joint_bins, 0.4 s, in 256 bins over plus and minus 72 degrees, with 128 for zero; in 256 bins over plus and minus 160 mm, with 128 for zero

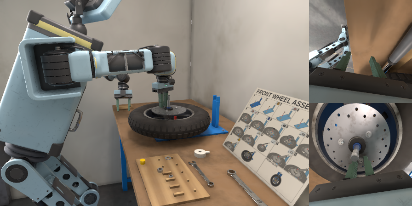R joints 118 -6 -99 70 96 -82 -42, 496 97 151, 0 0 -100, -89 -45 0, 20. L joints 88 90 -88 123 100 -61 -76, 317 359 70, -9 -40 -91, 98 -19 -1, 57. Torso joints 418. Base. Camera 158 -994 449, 25 94 -25, 97 -26 -2

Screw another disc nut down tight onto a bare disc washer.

128 128 128 128 128 128 127 0 128 128 128 128 128 128 128 132 128 128 128 128
